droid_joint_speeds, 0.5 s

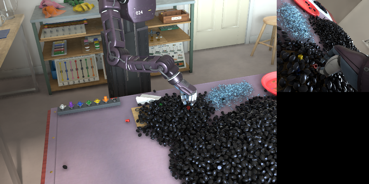R joints 31 15 -26 79 35 -65 -15, 565 -74 55, 0 1 -100, 81 59 0, 8, tips 12 25 105, 13 54 105, 5 37 63, -8 34 56, -18 33 50. Torso joints 664. Base. Camera 1402 -781 733, -76 42 -49, 52 85 -7

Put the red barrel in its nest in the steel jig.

[-0.09, -0.04, 0.05, -0.01, -0.08, 0.10, 0.14, 0.89, 0.000, 0.000, 0.000, 0.000, 0.000, 0.000, 0.000, 0.000, 0.000, 0.000, 0.000, 0.000, 0.000, 0.000, 0.000, 0.000, 0.000, 0.000, 0.000]
